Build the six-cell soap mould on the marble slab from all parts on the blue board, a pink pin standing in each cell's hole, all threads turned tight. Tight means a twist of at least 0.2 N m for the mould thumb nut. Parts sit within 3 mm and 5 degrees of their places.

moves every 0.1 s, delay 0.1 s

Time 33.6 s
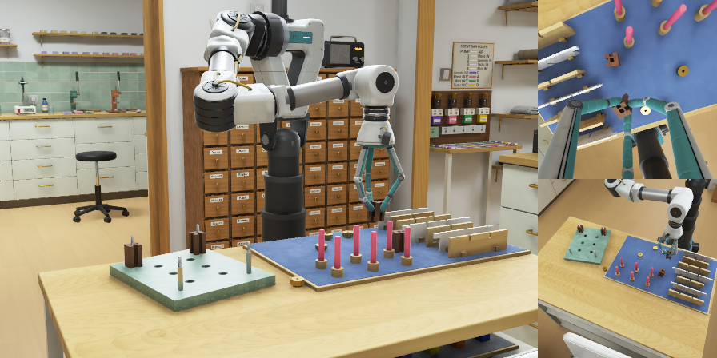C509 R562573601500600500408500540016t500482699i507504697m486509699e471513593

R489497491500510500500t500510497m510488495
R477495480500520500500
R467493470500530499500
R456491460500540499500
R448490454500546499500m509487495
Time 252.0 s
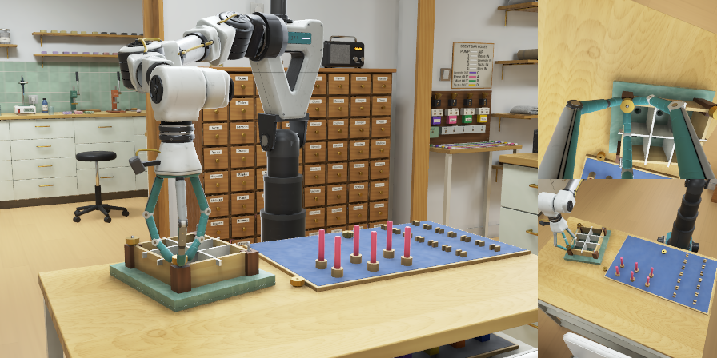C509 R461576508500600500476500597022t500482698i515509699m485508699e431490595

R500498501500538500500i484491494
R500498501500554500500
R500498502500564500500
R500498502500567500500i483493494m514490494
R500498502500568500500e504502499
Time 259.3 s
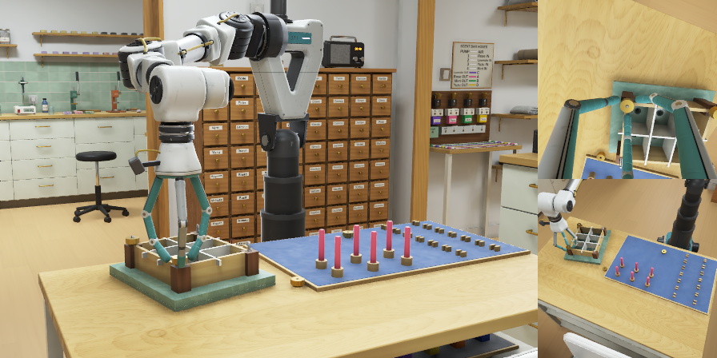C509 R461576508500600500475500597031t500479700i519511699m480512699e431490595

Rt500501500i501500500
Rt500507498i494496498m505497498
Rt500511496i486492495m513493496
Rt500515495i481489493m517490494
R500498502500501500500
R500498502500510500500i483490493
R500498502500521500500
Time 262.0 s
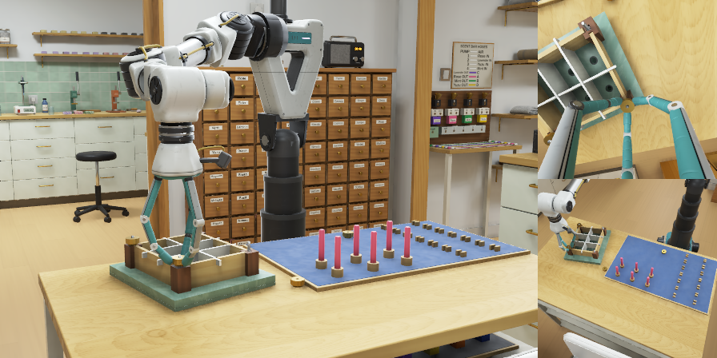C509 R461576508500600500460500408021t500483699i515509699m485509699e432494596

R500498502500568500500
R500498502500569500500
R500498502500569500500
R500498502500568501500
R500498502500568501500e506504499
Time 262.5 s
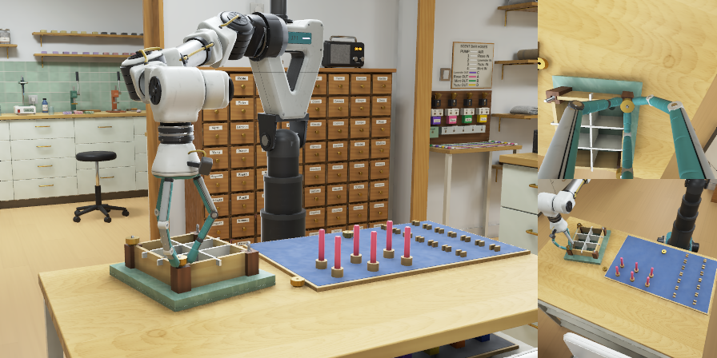C509 R461576508500600500401500487021t500483699i515509699m485509699e433496596

R500498502500564501500
R500497502499545500500
R500498502499523500500
hold
R500498502500502500500
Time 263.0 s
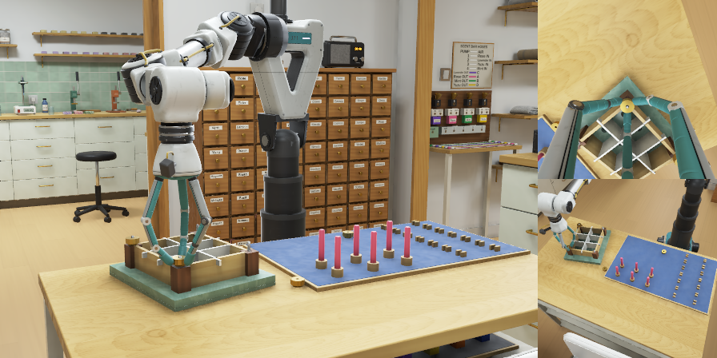C509 R461576508500600500416500555021t500483699i514509699m485509699e433497597

hold
hold
R500497502500496500500t500510497i488493496m512492496
R500497502500492500500t500503499i496497499m504497499
R500498502500490500500t500499500i501500500m500501500
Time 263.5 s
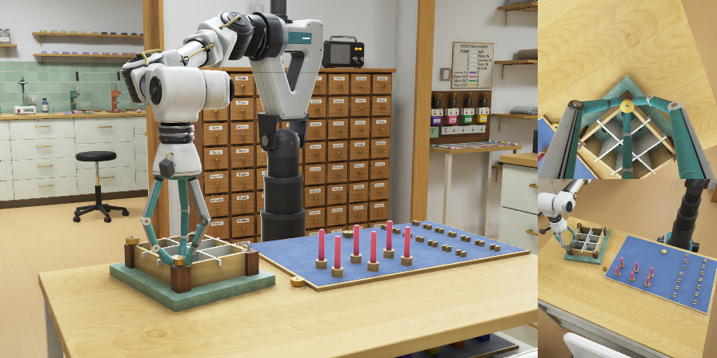C509 R461576508500600500415500553022t500483699i514509699m485508699e433497597

R500498502500487500500t500499500i501500500m499501500
R501498502500471500500t500499500i502501500m499502500
R501498502500452500500t500498500i502501500m498501500
R501498502499438500500t500494500i505503500m496503500
R500498502499433500500i505502500
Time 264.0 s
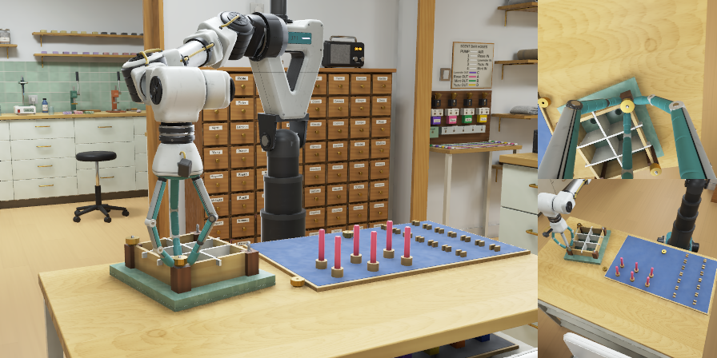C509 R461576508500600501401500513028t500480699i517511700m482510699e433497596

R500498502500431500500m497502500e502494498
R500498502500431500500
R500498502500431500500
R500498502500431500500
R500498502500431500500
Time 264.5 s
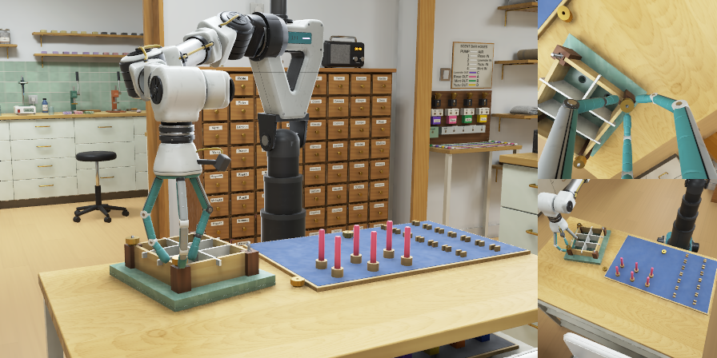C509 R461576508500600500438500421038t500475699i522512700m478512699e432495596

R501498502500431500500
R501498502500432500500
R500498502500432500500e504496496
R500498502500431500500
R500498502500431500500
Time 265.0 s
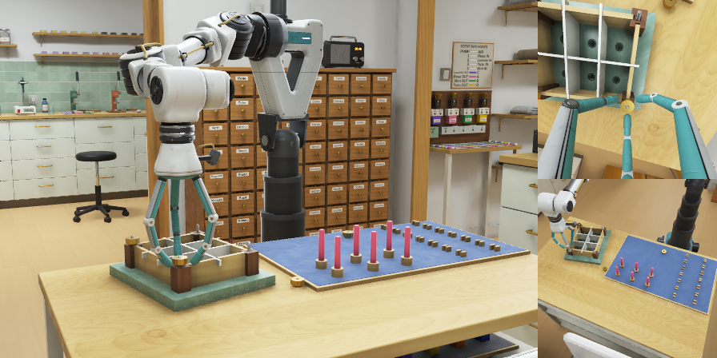C509 R461576508500600500537500407038t500475699i522512700m478512699e432493596

R501498502500431500500
R501498502500431500500
R500498502500431500500
R500498502500431500500
R500498501500432500500e505496497
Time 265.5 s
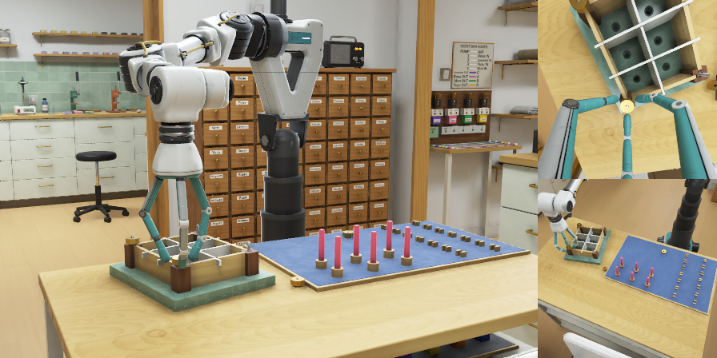C509 R461576508500600500599500486038t500475699i522512700m478512699e432492596

R500498501500432500500
R500498502500432500500
R500498503500431500500
R500498502499431500500
R500498501499431500500
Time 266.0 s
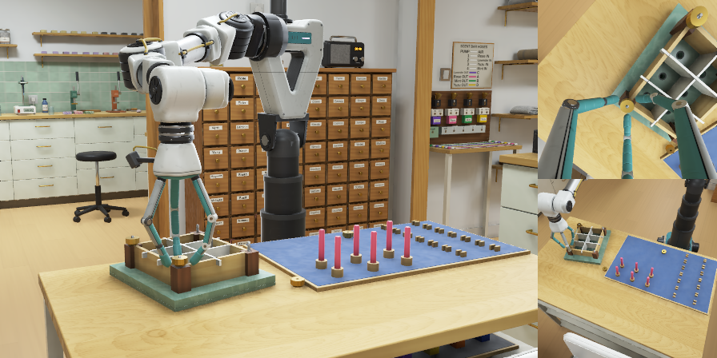C509 R461576508500600501562499578038t500475699i522512700m478512699e432490595

R500498502499431500500
R501498502500435500500
R501498502500454500500
hold
hold
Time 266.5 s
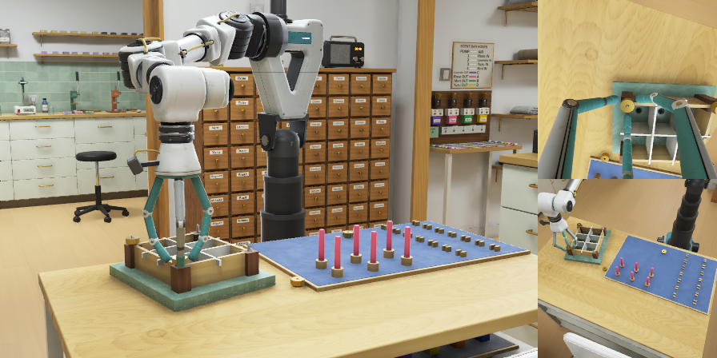C509 R461576508500600500477500597038t500475699i522512700m478512699e431490595

hold
hold
Rt500505500i495497500m505497500
Rt500511500i491495500m509495500
Rt500504499i495497499m505497499
Rt500501500i499500500m501500500
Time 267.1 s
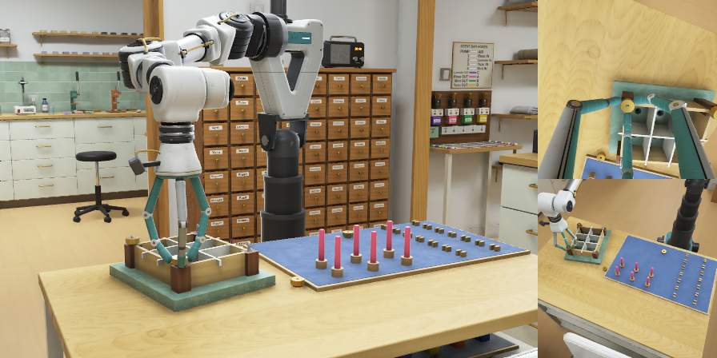C509 R461576508500600500475500597025t500481700i517509700m484509700e431490595

Rt500504499i494497498m505497498
R500498502t500511497i487493496m512493496
Rt500515495i481489493m518489493
Rm518490493
R500498502500505500500
R500498502500514500500i484489493
R500498502500530500500e504499498
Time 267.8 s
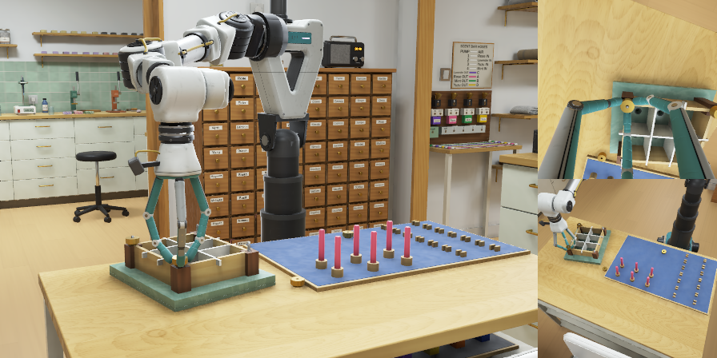C509 R461576508500600500478500598022t500483699i515509699m485509699e431490595

R500498502500547500500
R500498502500560500500i482492493
R500498502500566500500
R500498502500568500500
R500498502500568500500
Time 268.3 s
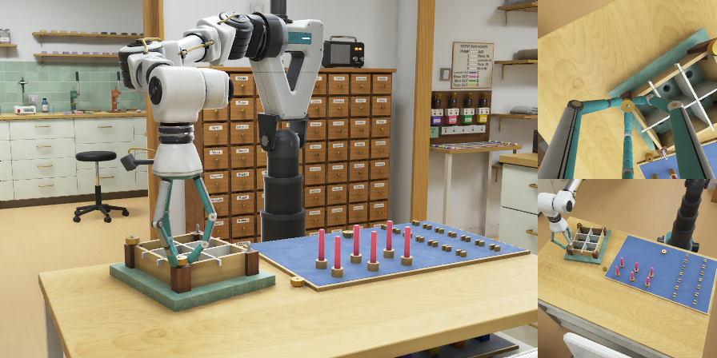C509 R461576508500600500553500585022t500483699i515508699m486510699e431490595

R500498502500568500500m516488494
R500498502500568501500e506502498
R500498502500568501500
R500498502500568500500
R500498502500568500500
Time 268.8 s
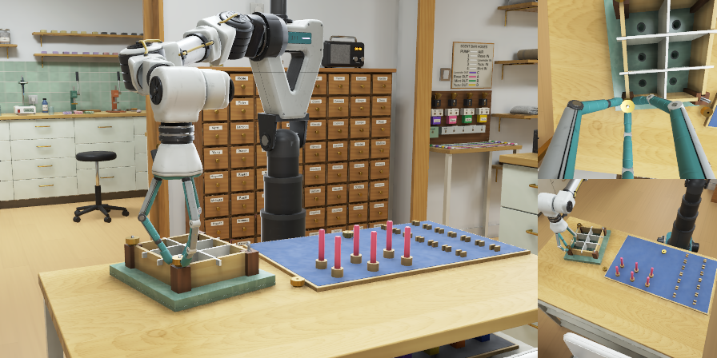C509 R461576508500600500600500499022t500483698i516509699m486509699e432491595

R500498502500568500500i481492493
R500498502500568500500
R500498502500568500500
R500498502500568500500e504502499
R500498502500568500500
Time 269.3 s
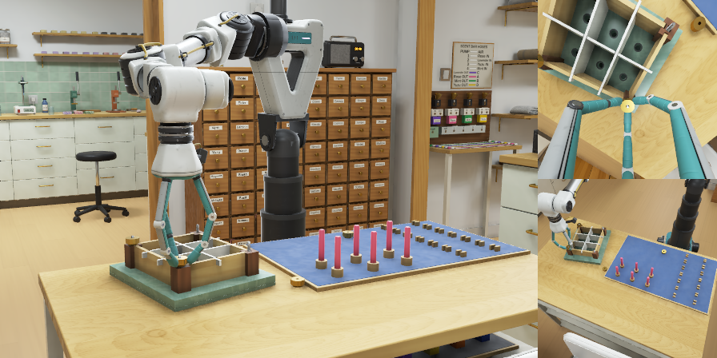C509 R461576508500600500550500413022t500483698i515509699m486509699e432493596

R500498502500568500500
R500498502500569500500
R500498502500569500500
R500498502500568501500
R500498502500568501500e506504498
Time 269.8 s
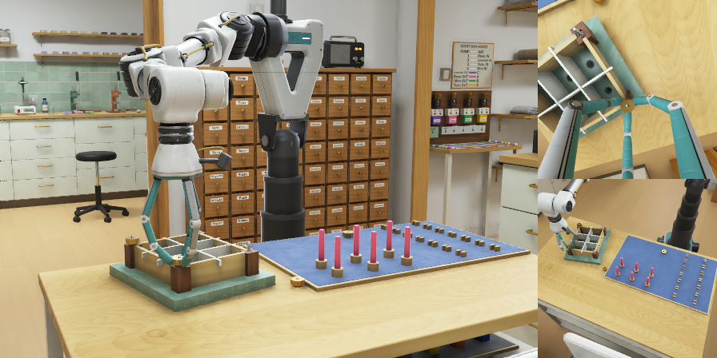C509 R461576508500600500451501413022t500483699i515509699m486509699e432494596

R500498502500568500500
R500498502499568500500
R500498502499568500500
R500498502500568500500
R500498502500568500500e507505498
